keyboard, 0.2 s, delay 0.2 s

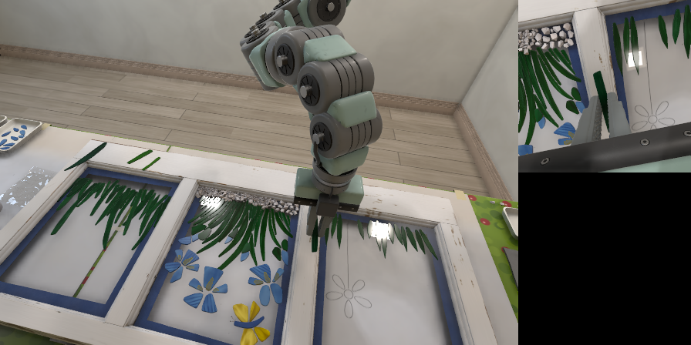R 131 499 349, 0 100 2, 99 0 -15, 11. Base. Camera 598, 2 70 71, 100 -3 0

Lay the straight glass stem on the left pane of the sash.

> d39 f11 s23 e1 x3
